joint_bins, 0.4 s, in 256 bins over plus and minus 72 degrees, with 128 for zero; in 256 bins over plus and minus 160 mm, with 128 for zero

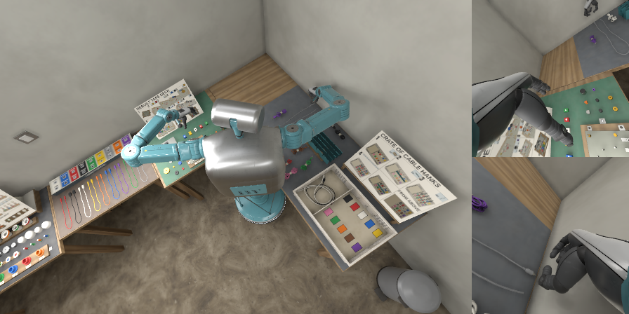R joints 74 64 -103 70 96 -21 -17, 531 -483 89, 3 -12 -99, 95 30 0, 11, tips 17 29 106, 17 65 108, 7 44 74. L joints 45 106 -45 133 98 -41 -3, 348 345 308, 0 0 -100, -83 56 0, 96, tips 15 12 123, 21 -106 124, 4 -106 125. Torso joints 375. Base. Camera -431 -110 1450, 39 14 -91, -5 -98 -17

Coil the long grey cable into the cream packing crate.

122 124 133 118 139 129 114 30 128 128 128 128 128 128 128 128 128 128 128 128 128 128 128 128 255 128 128 128 128 128 128 128 128 128 128 128 128 128
